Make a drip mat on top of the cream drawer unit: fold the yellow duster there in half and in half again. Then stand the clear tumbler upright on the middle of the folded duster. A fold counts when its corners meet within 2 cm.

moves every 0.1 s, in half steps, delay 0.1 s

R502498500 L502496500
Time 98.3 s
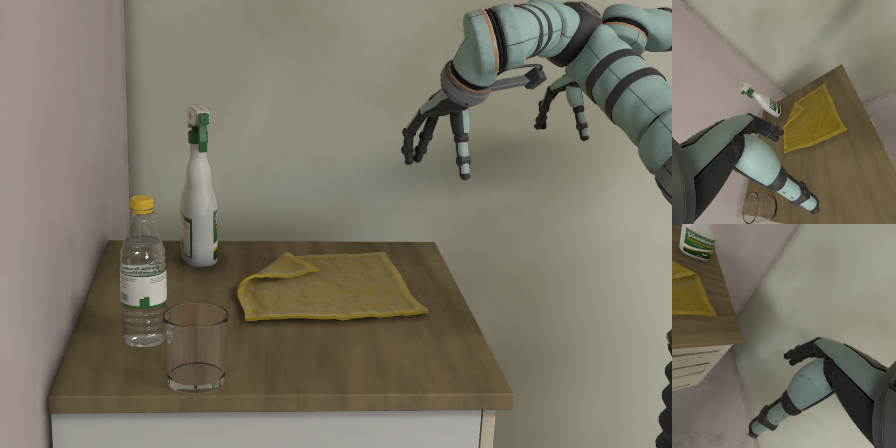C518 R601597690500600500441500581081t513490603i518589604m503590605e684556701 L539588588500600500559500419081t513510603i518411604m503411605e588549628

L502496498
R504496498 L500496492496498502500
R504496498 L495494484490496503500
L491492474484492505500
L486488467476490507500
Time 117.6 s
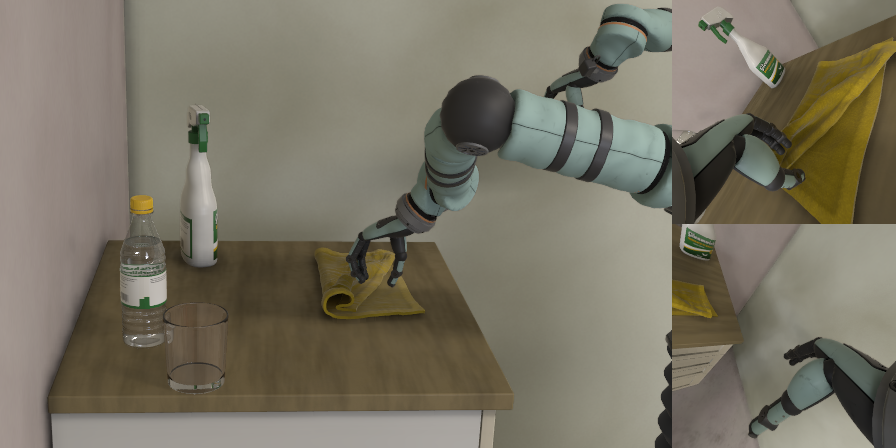C518 R601597690500600500441500581081t513490603i518589604m503590605e684557701 L523646636496600502594504466032t513483604i518439606m503438605e548565561

L500528508500504500500
L500528506
L498520502
L496510502
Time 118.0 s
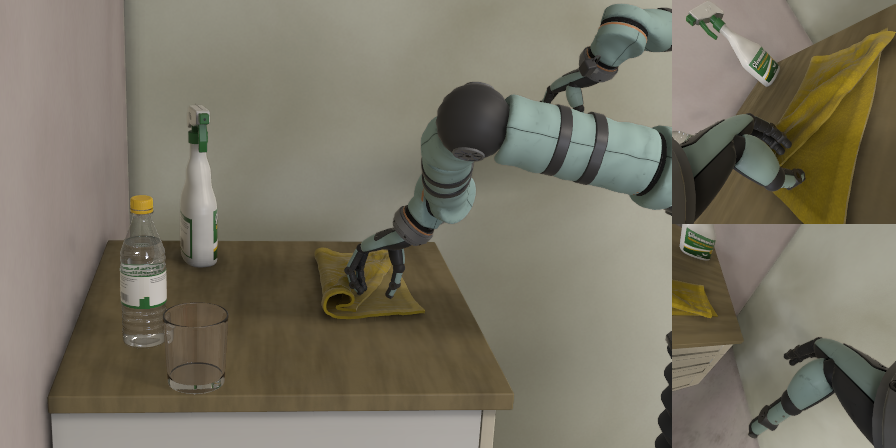C518 R601597690500600500441500581081t513490603i518589604m503590605e684556701 L522652637496600502593504464032t513483604i518439606m503438605e547568564

L492500500
L486498499
L480498499
L482498499
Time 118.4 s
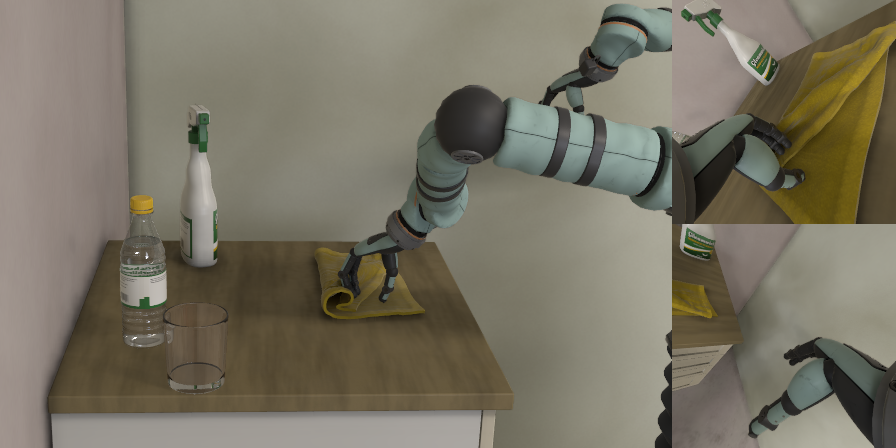C518 R601597690500600500441500581081t513490603i518589604m503590605e684556701 L519653637496600502593504464032t513483604i518439606m503438605e547569565

L488500499
L496500500
L502500500
hold
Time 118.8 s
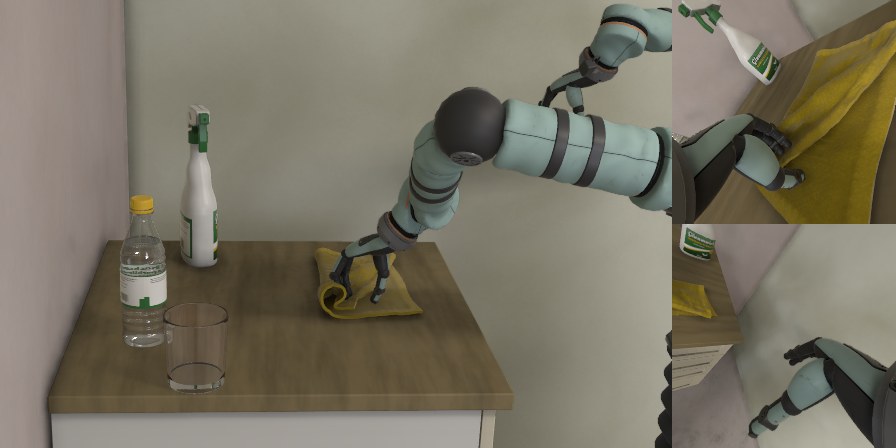C518 R601597690500600500441500581081t513490603i518589604m503590605e684556701 L517654637496600502593504464032t513483604i518439606m503439605e546570565

hold
L500498500t500498500i499504500m500503500
Lt500495500i500506500m500505500
L500496500i500506500m500505500
L500496502t500496500i500506500m500505500
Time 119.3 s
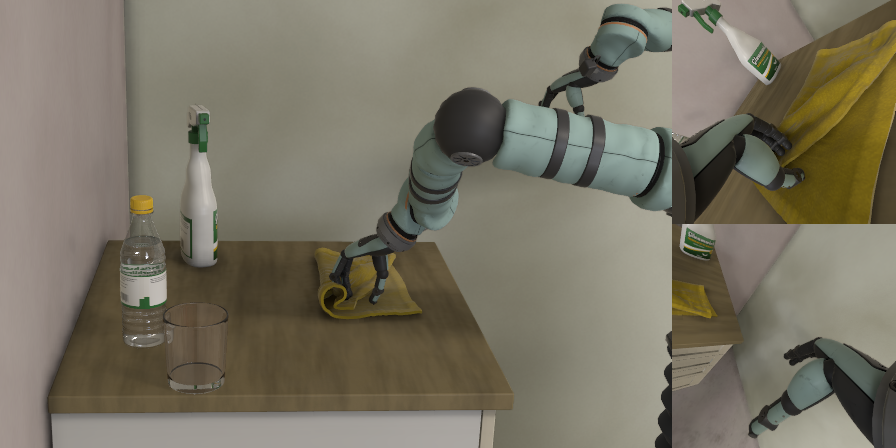C518 R601597690500600500441500581081t513490603i518589604m503590605e684556701 L516654638496600502593504464025t513480604i518443606m503442605e546570566

L500496502t500496500i500507500m500505500
L500498500t500496500i500507500m500505500
L500498500t500496500i500507499m500505500
L500498500t500496500i500507499m500505500
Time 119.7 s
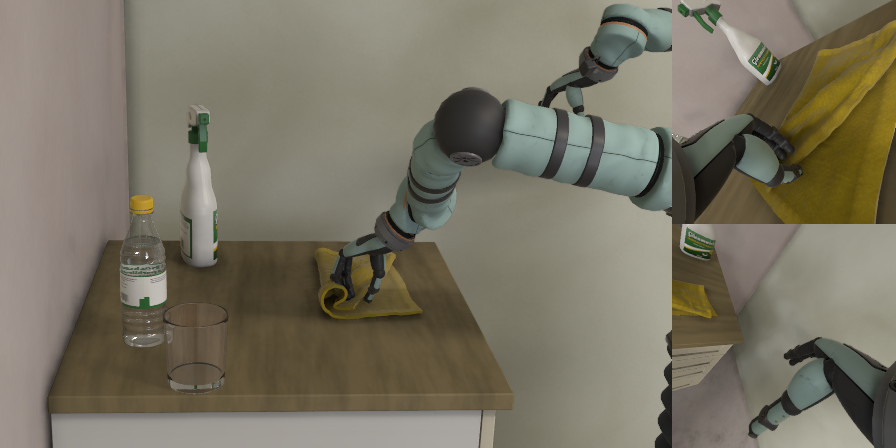C518 R601597690500600500441500581081t513490603i518589604m503590605e684556701 L516654638496600502593504464014t513476604i518450606m503448605e546570566

L498498502t500496500i500507500m500505500
Lt500495500i500506500m500505500
L500496500t500495500i500507499m500505500
L500496500t500494500i500506498m500505500
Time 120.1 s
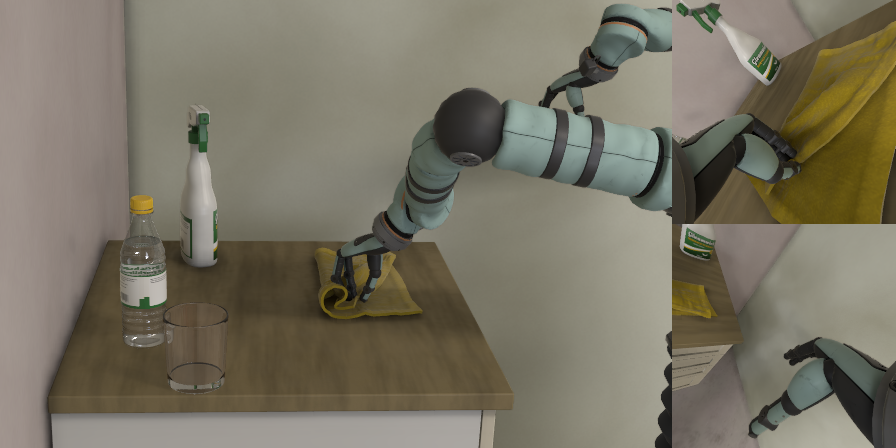C518 R601597690500600500441500581081t513490603i518589604m503590605e684556701 L515654638496600502593504464006t513472605i518456606m503453605e546570566

L500498500t500494500m500505500
Lt500492499m500506499
Lt501491497m500503498
L504494500t502478491i498512494m501507496e501494510
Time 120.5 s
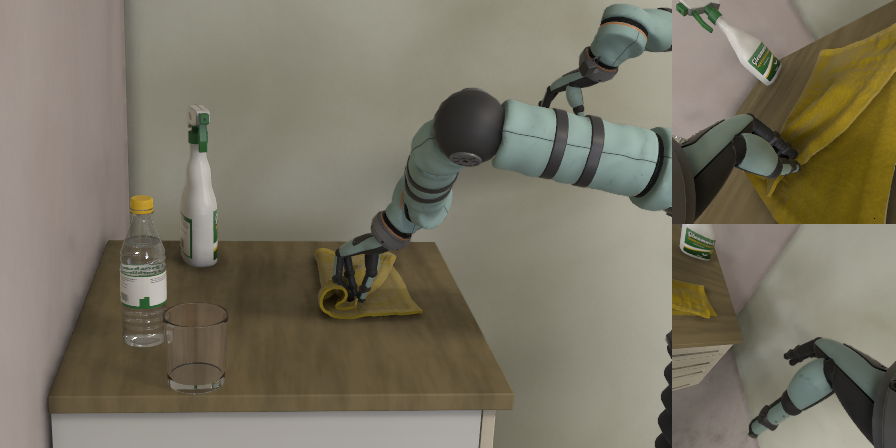C518 R601597690500600500441500581081t513490603i518589604m503590605e684556701 L514654638496600502593504464000t512471606i519458605m503458606e546570566

L508482500500496500500t504468484i496520490m501510494
L514468499500490500500t505465482i498522488m501511494
L526458499500482500500i499523488
L536456500498476498500t505465481
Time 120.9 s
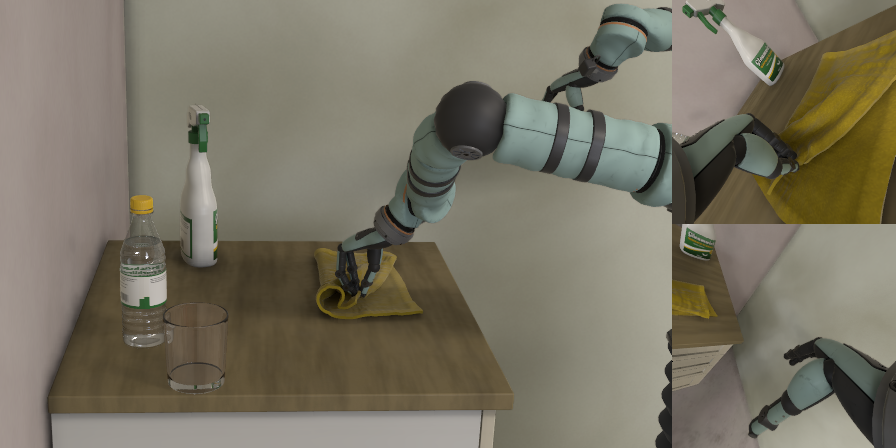C518 R601597690500600500441500581081t513490603i518589604m503590605e684556701 L516651638496600502594504467000t512470605i517459605m504459605e547568566

L542466500498472498500
L544476500500470498500t506465481m501510494
L544488500500468498500
L544502500500468496500
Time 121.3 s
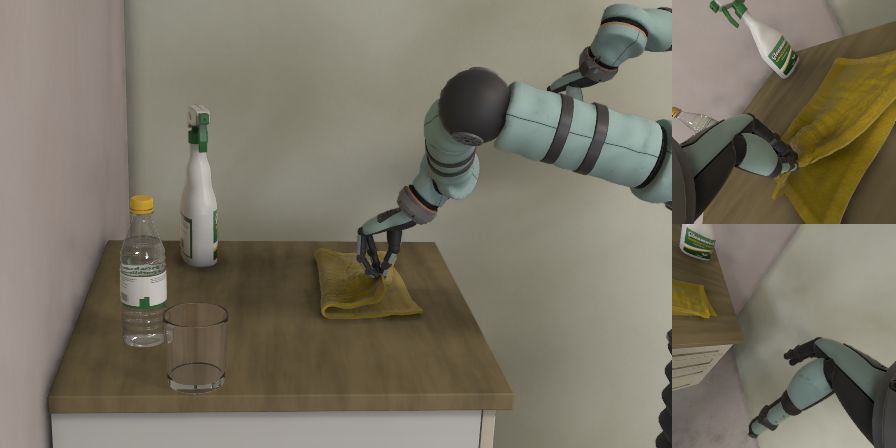C518 R601597690500600500441500581081t513490603i518589604m503590605e684556701 L524644638497600501599503487000t511468605i518461604m503460605e548564569

L542514500500470496500
L540524500498472498500
L532530500498480498500
L520530499500488498500
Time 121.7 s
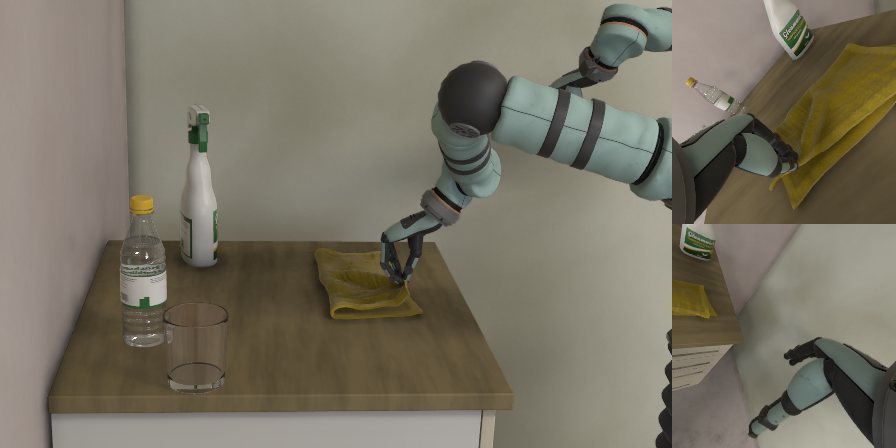C518 R601597690500600500441500581081t513490603i518589604m503590605e684556701 L533647638499600500599501511000t511468605i518461604m504460605e548563577

L510518499500494500500
L506504498500498500500
hold
hold
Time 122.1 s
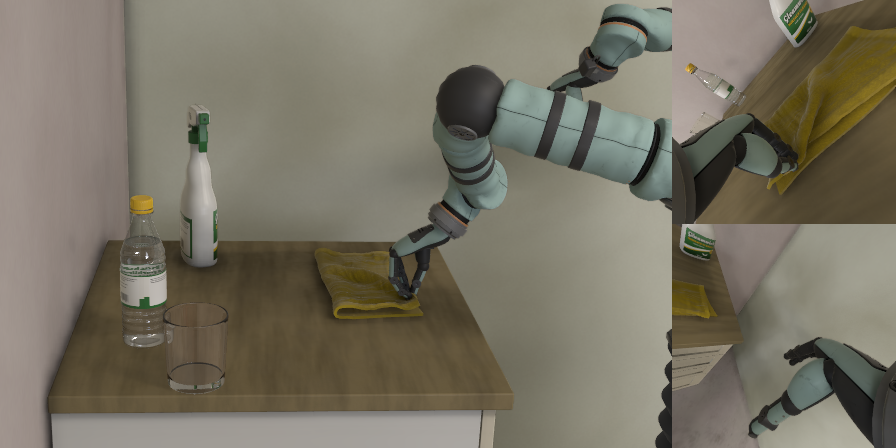C518 R601597690500600500441500581081t513490603i518589604m503590605e684556701 L535652638500600500599500516000t511468605i518461604m504460605e548565581

L504496502t506466482i497519489
L506496502t504477489i498510494m500502497
Lt502499497i500490501m499489500
L506494500t501515500i500480502m499479501
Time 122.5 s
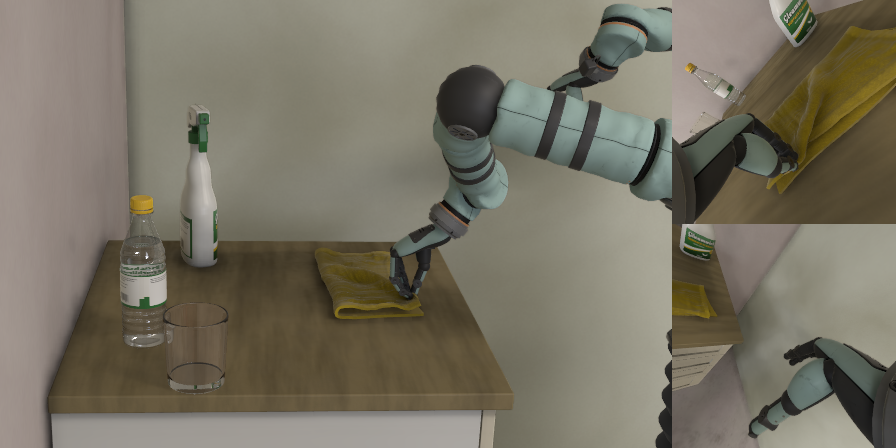C518 R601597690500600500441500581081t513490603i518589604m503590605e684556701 L536652638500600500599500516000t511468605i518460605m504459605e548565581

L506484500t501520500i499477500
L504472502i498480499m500483500
L501452512500510500500t500508500i498486497m501488499e506476492
L497436522500520500500t500502500i499497500m500496500e507472488
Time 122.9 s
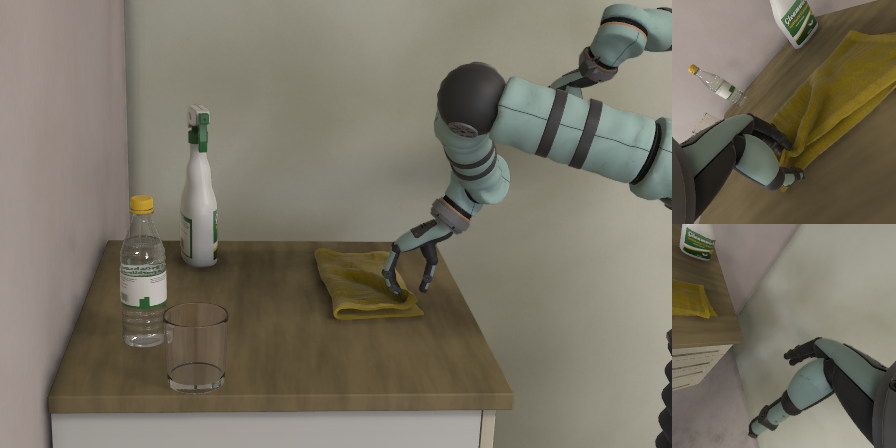C518 R601597690500600500441500581081t513490603i518589604m503590605e684556701 L536649638500600500599500516033t512483604i518437605m503438605e549564580

L496442532500528500500i500502500m500502500
L494458536500534500500t500499500i501504501
L494474534500536502500
L496486528500536502500
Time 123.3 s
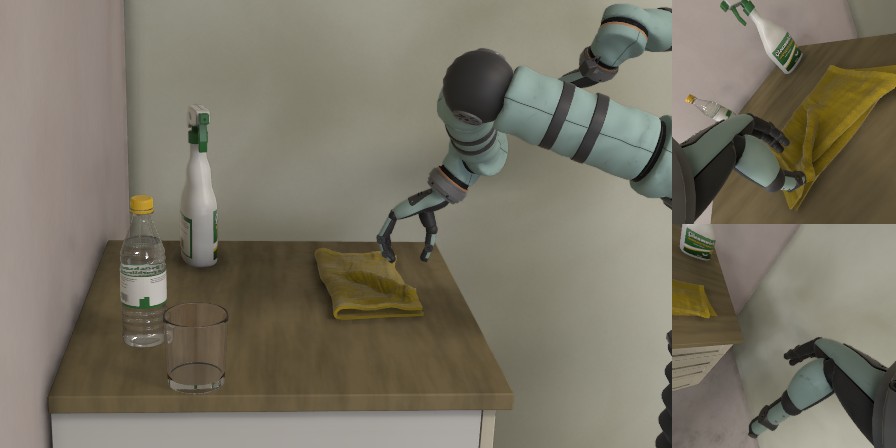C518 R601597690500600500441500581081t513490603i518589604m503590605e684556701 L534637646500600500600500493037t513485604i517435605m503436605e549560577

L496492530500536500500i500501500
L496494532502536500500
L496494534502536500500
L494496536500536500500
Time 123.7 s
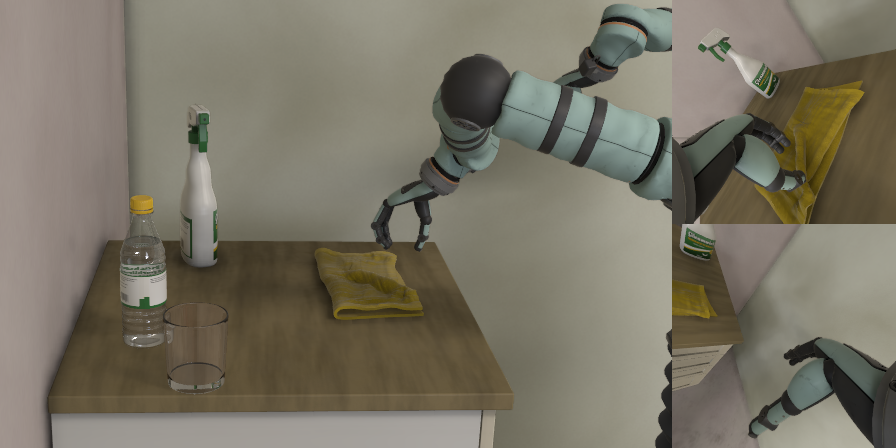C518 R601597690500600500441500581081t513490603i518589604m503590605e684556701 L533636653500600500594500465036t513485604i518436605m503436605e549562576

L494496536500536500500
L494496536502534500500
L494496536502534502500
L494496536502536502500
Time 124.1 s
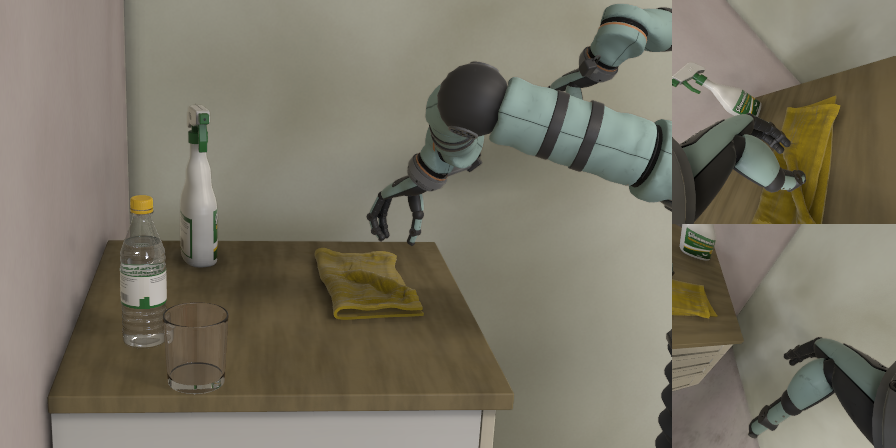C518 R601597690500600500441500581081t513490603i518589604m503590605e684556701 L531636660500600500583499444036t513485604i518436605m503436605e548564577

L494496536502536500500e501506518
L496498536500536500500e501506522
L496496536500536500500
L494496534500536500500
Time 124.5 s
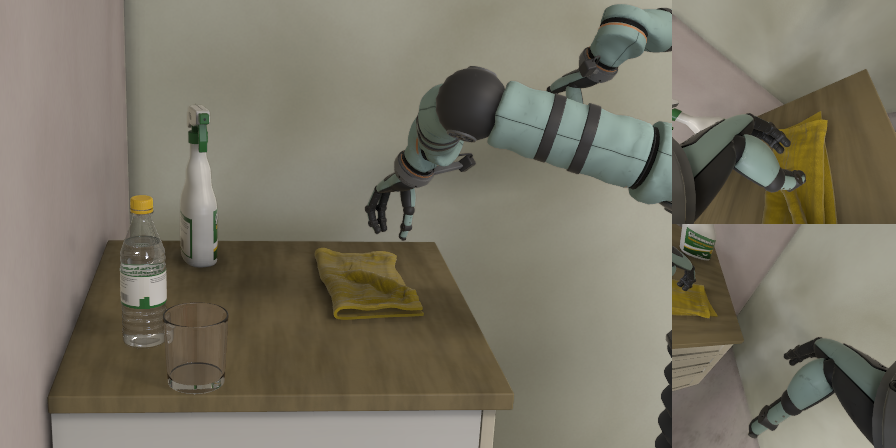C518 R601597690500600500441500581081t513490603i518589604m503590605e684556701 L529636670500600500562500422036t513485604i518436605m503436605e548566582

L494498532500536500500
L494496532502536502500
L496498530502536502500
L498500528502536500500
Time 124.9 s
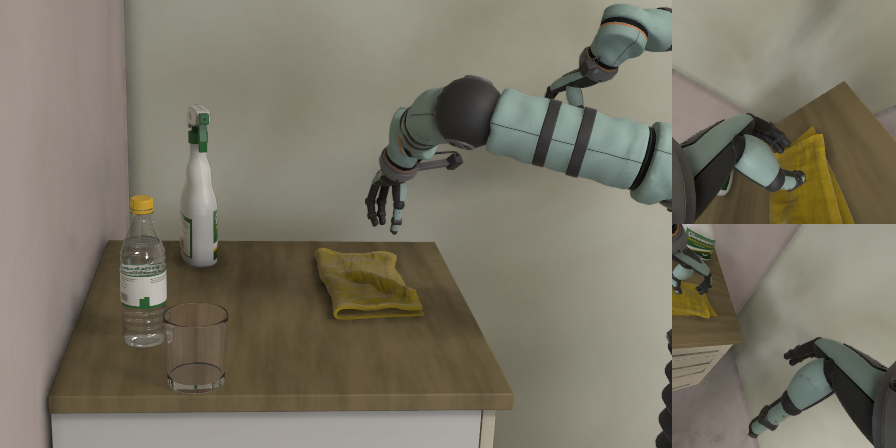C518 R601597690500600500441500581081t513490603i518589604m503590605e684556701 L528636676500600500542500409036t513485604i518436605m503436605e548570585

L497500526500538500500
L497504526500536502500
L496516532502528502500
L494524538500516502500
